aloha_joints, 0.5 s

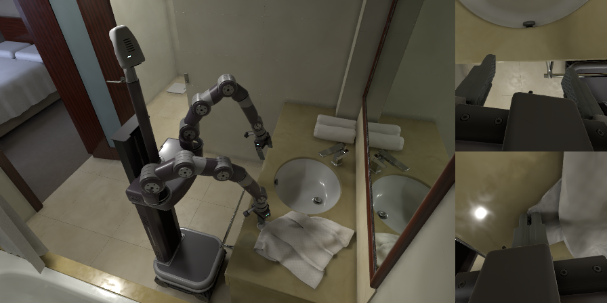R joints -26 67 29 51 0 29 -32, 505 29 816, 6 3 -100, 85 -53 4, 3. L joints 24 29 14 112 0 9 -40, 446 360 1023, 26 11 -96, -24 -95 -18, 91. Torso joints 813. Camera 667 -857 2094, -27 71 -65, 95 32 -4
[0.418, 0.500, 0.248, 1.949, 0.005, 0.158, -0.693, 0.97, -0.455, 1.175, 0.498, 0.887, -0.004, 0.515, -0.557, 0.04, 0.813]

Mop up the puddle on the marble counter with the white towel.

[0.417, 0.500, 0.248, 1.948, 0.003, 0.159, -0.690, 0.97, -0.405, 0.986, 0.672, 1.111, -0.012, 0.330, -0.603, 0.03, 0.812]
